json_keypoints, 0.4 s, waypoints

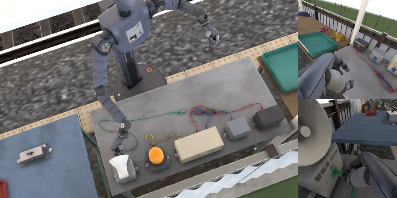R 570 -576 49, 64 -27 -72, -39 -92 1, 0, tips 12 39 125, 16 54 126, 6 45 63, -10 43 56, -22 42 51. L 475 346 263, 44 -61 -67, -81 -58 0, 13, tips 15 -27 124, 15 -67 125, 7 -44 74, -10 -40 66, -21 -39 60. Base. Camera 1122 -605 1930, -35 21 -91, 67 74 -9
{"right": {"points": [492.8, -543.4, 135.2, 573.6, -567.1, 49.1, 565.9, -585.5, 49.3], "thumb": [11.7, 38.6, 124.9], "index": [16.1, 54.2, 126.3], "middle": [6.0, 44.7, 63.2], "ring": [-10.0, 43.3, 55.6], "little": [-22.0, 41.6, 50.6]}, "left": {"points": [422.6, 418.7, 343.2, 461.4, 336.5, 263.2, 488.2, 355.6, 263.4], "thumb": [15.0, -27.5, 124.3], "index": [15.2, -66.8, 125.2], "middle": [6.5, -43.8, 73.6], "ring": [-9.7, -40.0, 66.0], "little": [-20.9, -38.7, 59.9]}, "base": [0.0, 0.0, 0.000]}

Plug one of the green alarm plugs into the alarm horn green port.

{"right": {"points": [494.8, -546.3, 133.6, 576.0, -569.2, 47.6, 568.4, -587.7, 47.7], "thumb": [17.8, 62.4, 115.4], "index": [21.1, 29.1, 115.2], "middle": [6.0, 44.8, 63.2], "ring": [-10.1, 43.6, 55.4], "little": [-21.7, 41.5, 50.5]}, "left": {"points": [428.3, 413.3, 343.2, 466.8, 331.4, 262.7, 493.5, 350.5, 262.8], "thumb": [15.0, -27.6, 124.3], "index": [14.7, -67.3, 125.2], "middle": [6.5, -43.9, 73.8], "ring": [-9.8, -40.3, 65.2], "little": [-20.7, -38.6, 60.0]}}
